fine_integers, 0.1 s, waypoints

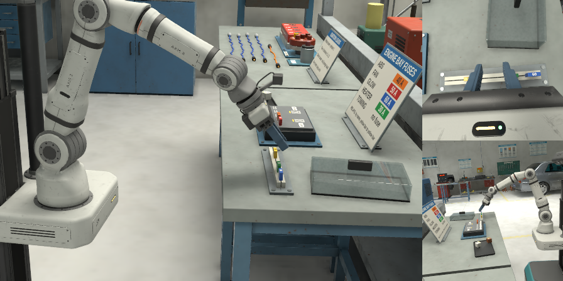R 666 -50 85, 61 8 -78, 13 -99 -1, 37. Base. Camera 668 -1501 607, -12 93 -34, 99 14 3
66634,-5017,8540,-29179,-1874,-10122,3730,0,0,0

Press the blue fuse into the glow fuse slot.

67220,-13011,7540,-29294,-1932,-9866,3730,-1,0,0
